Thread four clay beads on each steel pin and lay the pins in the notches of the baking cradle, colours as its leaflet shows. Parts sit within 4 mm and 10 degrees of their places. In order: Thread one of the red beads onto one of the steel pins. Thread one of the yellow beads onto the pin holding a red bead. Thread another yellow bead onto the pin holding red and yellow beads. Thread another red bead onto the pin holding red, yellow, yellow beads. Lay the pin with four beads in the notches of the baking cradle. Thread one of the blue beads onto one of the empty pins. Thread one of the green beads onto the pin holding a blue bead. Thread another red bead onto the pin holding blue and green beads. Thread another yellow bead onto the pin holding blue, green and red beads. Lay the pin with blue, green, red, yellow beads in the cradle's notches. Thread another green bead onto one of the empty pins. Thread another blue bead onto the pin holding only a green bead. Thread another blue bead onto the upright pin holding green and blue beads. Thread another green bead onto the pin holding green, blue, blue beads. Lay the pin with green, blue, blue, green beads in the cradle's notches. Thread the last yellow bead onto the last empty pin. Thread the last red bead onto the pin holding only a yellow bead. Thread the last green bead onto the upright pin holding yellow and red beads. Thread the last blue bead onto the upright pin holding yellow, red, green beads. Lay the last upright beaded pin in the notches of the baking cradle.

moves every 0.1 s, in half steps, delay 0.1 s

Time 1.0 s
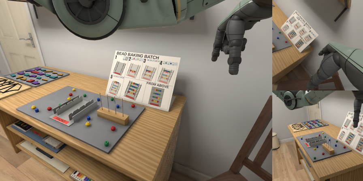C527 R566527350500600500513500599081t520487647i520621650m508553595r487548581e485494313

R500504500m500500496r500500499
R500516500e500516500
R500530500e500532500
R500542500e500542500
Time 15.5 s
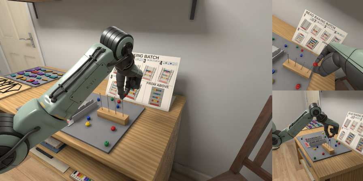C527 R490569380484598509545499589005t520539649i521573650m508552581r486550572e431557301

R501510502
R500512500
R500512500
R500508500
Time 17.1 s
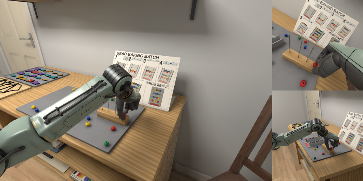C527 R489594379484598509545499589013t520533649i521578650m508552582r486550573e423561295

Rm500500503r500499504
R502498499t500501500
R507484496t500499500i500502500m500500503
R512472485m499500503
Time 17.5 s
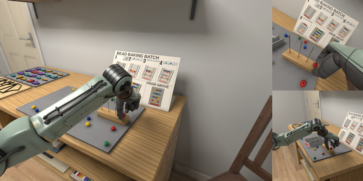C527 R489594379484598509545499589018t520530649i520582650m508552586r486548579e423561295

R513474456
R503484427m500500502
R474498422
R442508433
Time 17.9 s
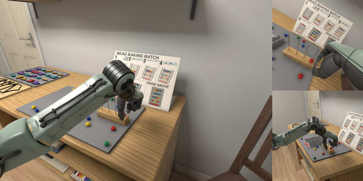C527 R491589370485598509546499589020t519529649i520584650m508552589r487548579e422562292

R418514456
R408518482
R405520506
R407520525
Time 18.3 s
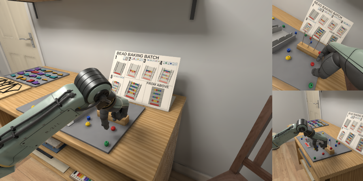C527 R475592360485598509546499589020t519529649i520584650m508552589r487548579e406565281

R412520540
R419518548
R435518545
R456516538
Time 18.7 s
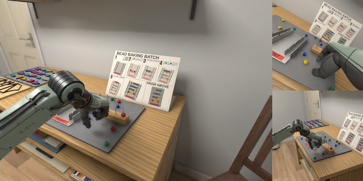C527 R455596368485599508546500589020t519529649i520584650m508552589r487548579e398565275

R477510520
R494504506
hold
hold
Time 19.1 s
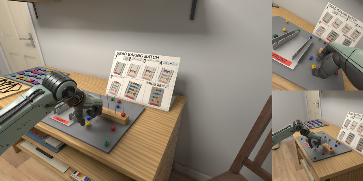C527 R449598373485598508545500589020t519529649i520584650m508552589r487548579e397565274

R500518500t500503500i500498500
R500536500t500507500i500494500
R500528500
R500512500t500506500i500494500
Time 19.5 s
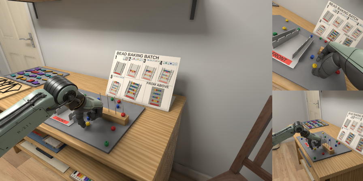C527 R449602373484598508545500589016t520532649i520582650m508552589r487548579e397565273

Rt500505500i501494500
Rt500506500i501494500
Rt500506499i501494500
Rt500503499i500498500
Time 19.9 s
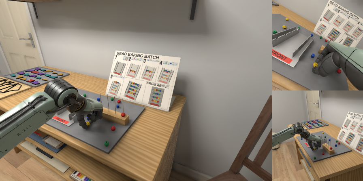C527 R449603373484598509545499589008t520537650i521574651m508552589r487548579e396565273

Rt500507498i500495498m500500499r500500499
Rt500508498i501494498m500499496r500500496
Rt500509498i501493498
Rm500500496r500500496
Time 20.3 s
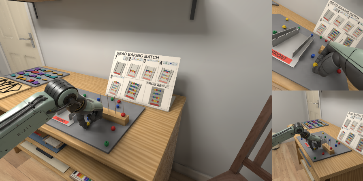C527 R449604373484598508545500589006t520537649i521573650m508552588r487548578e396565273

Rm500500496r500500497
R500500500m500500496r500500497
R502494499
R509468497t501507499i501496499m500501497r500501498
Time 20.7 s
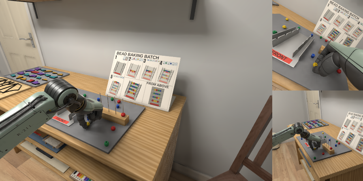C527 R449604373484598508545500589005t519538649i521573650m508552583r487548573e396565273

R520438491r500502499
R541424484m500501500
R563424479498500501500t500506498r500501501
R577428485
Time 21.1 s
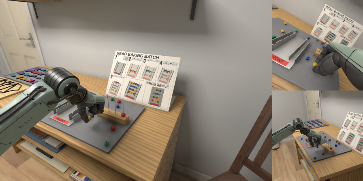C527 R454592371485598509546499589006t520539650i521574651m508553580r487550572e399565277

R582430492t500506498i500493498
R584432499t501507498m500500499r500500499
R587438509i501492498
R589446521i501493498
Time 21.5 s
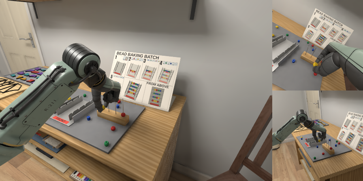C527 R472576369484598509546499589006t519539649i521574650m508553581r486550572e413564288

R590452531m500500499r500500499
R575476534
R552506529m500500499
R525514517r500500499
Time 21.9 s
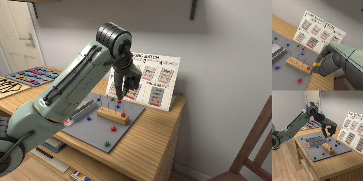C527 R491567375484598508545500589006t519539649i521573650m508553580r487550571e431558299

R506506506
hold
Rt501505499i501495499r500500501
Rm500500501r500500502
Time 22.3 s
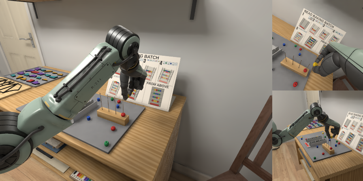C527 R494569377484598508545500589006t519539649i521573650m508553579r487550570e433556301

R490502508m500500502
R477502514
R475504515
R482506510
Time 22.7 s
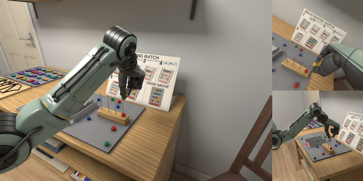C527 R492569379484598508546500589006t520538649i521574651m509553581r487550572e432557301

R493510504
R498510501
R500512500
R500514500
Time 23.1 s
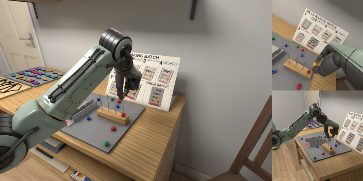C527 R490571380484598508546500589006t520538649i521573651m509553581r487550572e430558301

hold
R500502500
hold
hold
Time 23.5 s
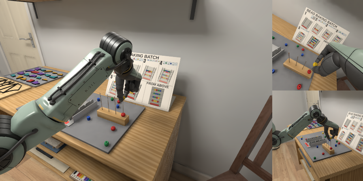C527 R490573380484598508546500589006t520538649i521573651m509553581r487550572e429558300

R499536498t500504499i500496499r500500501
R499570496t500501500i500499500r500500501
R499580496t500499500i500501500r500500499
R499568496r500500499
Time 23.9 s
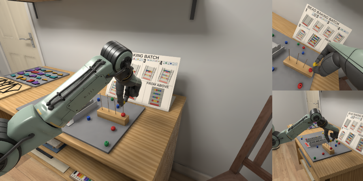C527 R490581380484598508545500589006t520538649i521574651m509553581r486550573e427559298

R497540499t500499500i500501500
R500512500t500499500i500501500
Rt500497500i499504500
Rt500494500i499506500m500500502r500499503
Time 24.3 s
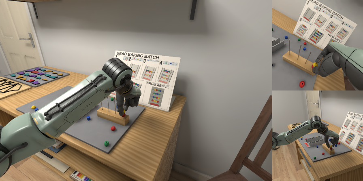C527 R489590379484598508545500589009t520536649i521575651m509553581r487550572e424560296

Rt500494499i499507499r500499505
Rm499501504r500499506
Ri500502500m499500503r500499505
R498496501
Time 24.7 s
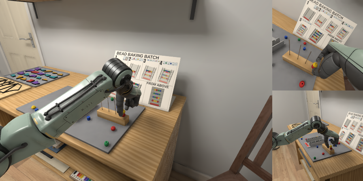C527 R489590379484598508546500589018t519531649i520582650m508553584r487549576e424561296

R498476501t500499500i499501500m500500503
R498454501
R495428504500498500500
R484412510500496500500m500500502
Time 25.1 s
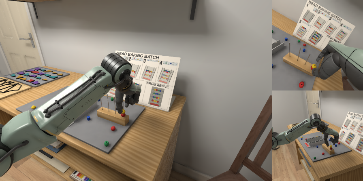C527 R489585379485598508546500589020t519530648i520584650m508553587r487548579e425560297

R467414520500496500500
R449426530498496501500m500499502
R432448542498496501500
R418472551501494502500
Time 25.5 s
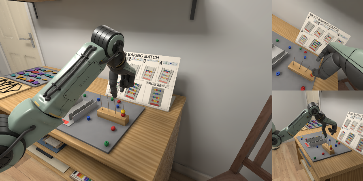C527 R482567383485599508543499590020t519529648i520584650m508553589r487548579e428558302

R414494552501494502500
R414510552
R416522551501496502500
R417528549500494500500
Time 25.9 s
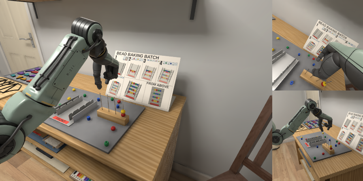C527 R463564395484599507541500591020t519529648i520584650m508552590r487548579e422559306

R417534549500494500500
R417538549503494501500
R419540548503496501500
R421542548500496500500
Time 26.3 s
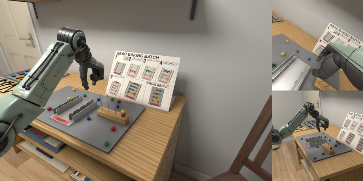C527 R445572406484599506536500593020t519529648i520584650m508552590r487548579e414560307

R423544547500496500500
R423546547503496501500
R424548544503496501500
R424550544502496499500
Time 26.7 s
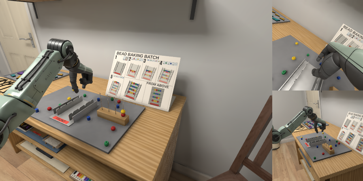C527 R427582417484599505533501594020t519529648i520584650m508552590r487548579e408560308

R425550546502496499500
R429550545503496501500
R442546536
R458538525503498501500
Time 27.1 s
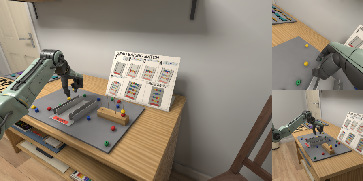C527 R410593427484599505530501595020t519529648i520584650m508552590r487548579e404559311

R477520514
hold
hold
hold
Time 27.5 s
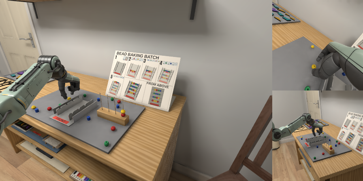C527 R404598430483598505529500596020t519529648i520584650m508552590r487548579e402559313

R500520500t500501500i500498500
R500536500t500504500i501495500
R500530500i501495500
R501512502t500504500i501494500
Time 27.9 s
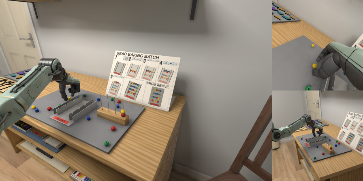C527 R404602430483598505529500596018t519530648i520582650m508552590r487548579e402559312

R502504499t500503500i500495500
Rt500504500i500495500
Rt500504500i500495500
Rt500504500i501495500
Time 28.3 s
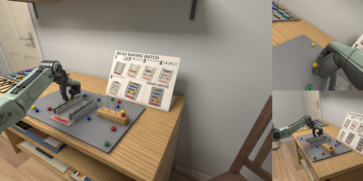C527 R404604430483598506529500596011t520534649i521576650m508552590r487548579e402559312

Rt500505500i501495500
Rt500505500i501494500
Rt500503499i500497499m500500499
Rt500506498i501494498m500500497r500500498
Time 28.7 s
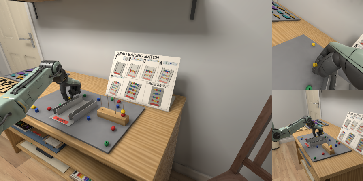C527 R404604430483598506529500596007t520536649i522571651m508552590r487548579e402559312

Rm500499496r500500496
R500502500t500508498i501493498m500500496
R500500500m500500496r500500496
R500498500
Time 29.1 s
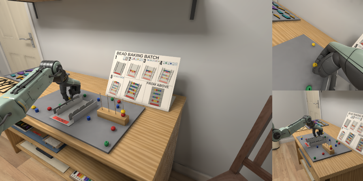C527 R404604430483598505529500596006t520536649i522570650m508552586r487548576e402559312

R502490499m500500496r500500497
R512466492t501506499i501496499r500501498
R528444482500502500500m500501498
R551438470500504500500r500501500
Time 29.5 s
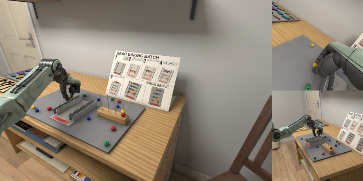C527 R405600430483598506530500596006t519536649i522570650m508552582r487549572e403559312

R569442460i500495499
R578448455498504501500
R581450452t501506499i501494498
R581454452497504499500i501493498
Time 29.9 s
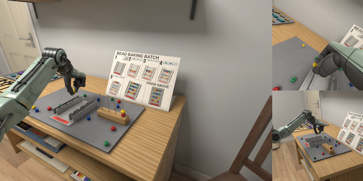C527 R419587422483598507533499595006t520537649i521571651m508553581r487549572e406560308

R581456452497504499500t501507499i501493498m500500499r500501499
R583458451498504501500t501508498r500501498
R585460451498506501500m500500498
R585462451
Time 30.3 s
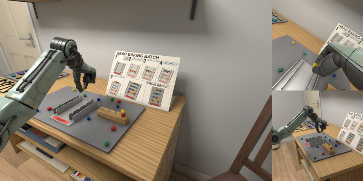C527 R437577411484598507535499594006t520537649i521571651m508553581r487550572e411560306

R585464451499504498500
R585466451499506498500
R587466450498506501500
R587470450498504501500
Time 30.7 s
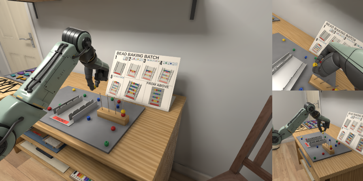C527 R456569400484598508539499592006t520537649i521571651m508553579r487550571e418560305

R587472450497504499500
R587476450499506498500
R586484448
R588496447498504501500
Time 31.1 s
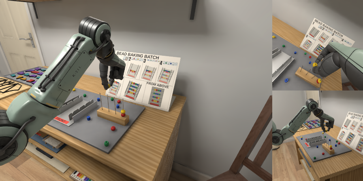C527 R475563388484598508543499590006t520537649i521571651m508553579r487550571e427558305

R583510451498504501500
R560530465
R532542481499502498500
R512528492
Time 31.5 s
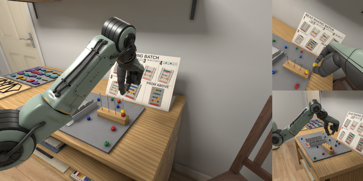C527 R493565378484598508544500590006t520537649i521571651m508553579r487550571e434556302

R501508497
R500500500t500506499
Rt500505499i500495499m500500501r500500501
R499500503m500500502
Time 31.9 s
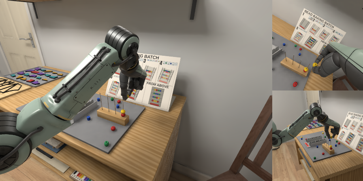C527 R494569377485598508545500589006t520537649i521571651m508553579r487550571e433557300

R487502511r500499502
R478502516i501494498
R480504515
R487506511
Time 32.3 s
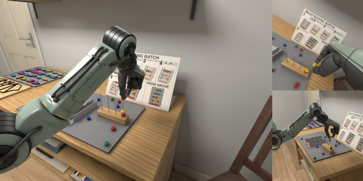C527 R492569379485599508545500589006t520537649i521571651m508553581r487550572e432557301

R493510504
R498512501
R500512500
R500512500
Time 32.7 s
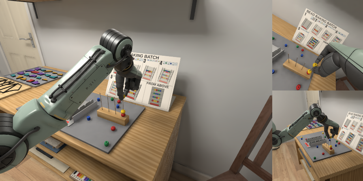C527 R490571380485599508545500589006t520536649i521571651m508553581r487549573e430558301

R500508500
hold
hold
R499526498t501505499i501496499m500500501
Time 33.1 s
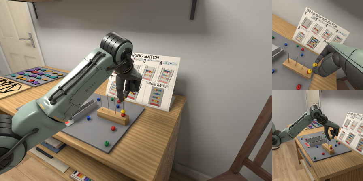C527 R490573380485599508545500589006t520536649i521571651m508553581r487549573e430558300

R499552498t500502500i500498500
R499558498t500499500i500501500m500500499
R499550498m500500499
R497530499t500499500
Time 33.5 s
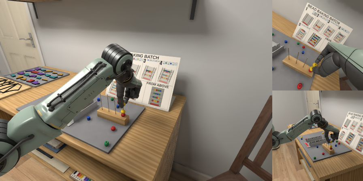C527 R490582380484598508545500589008t520536649i521572651m508553582r487549573e427559298

Rt500499500i500501500
R499500498t500498500i499503500
Rt500494499i499508499m500500502r500500501
Rt500493499i498510499m500499504r500499504
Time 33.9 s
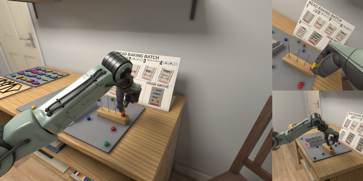C527 R490586380485599508545500589010t519534649i521573651m508553581r487549573e425560297

Rt500496500i499508500m500499506r500499505
Rt500499500m500499505r500499505
R502496499i500502500m500500503
R509482497m500500503r500500502
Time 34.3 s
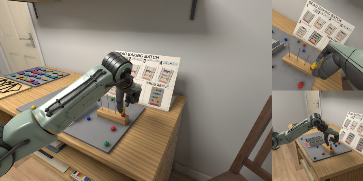C527 R490586380485599508545500589020t519528649i520583650m508552587r487548577e425560297

R523468494
R552468499
R574478513
R555500551
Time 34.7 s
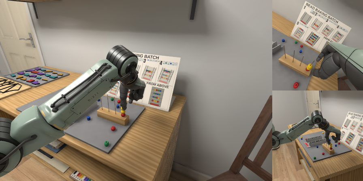C527 R496580379485599508545500589020t519529649i520583650m508552589r487548579e431558299

R520522584
R484532596
R460534596
R448536589
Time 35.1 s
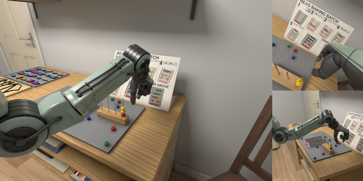C527 R502584395484598507545501589020t519529649i520584650m508552589r487548579e438552309

R441538583
R434540579502502499500
R430540574
R436536560
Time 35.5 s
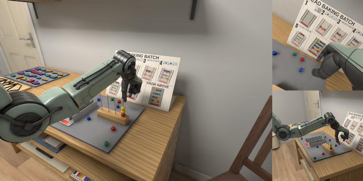C527 R490592413484598507545501589020t519529649i520584650m508552589r487548579e434551316

R448530541
R471518520
hold
hold
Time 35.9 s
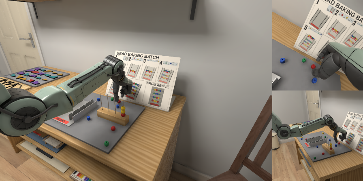C527 R479598423484599507546500589020t519529649i520584650m508552589r487548579e429551320

hold
R497520499t500504500i500497500
R497536499t500505500i500495500
R497528499t500505500
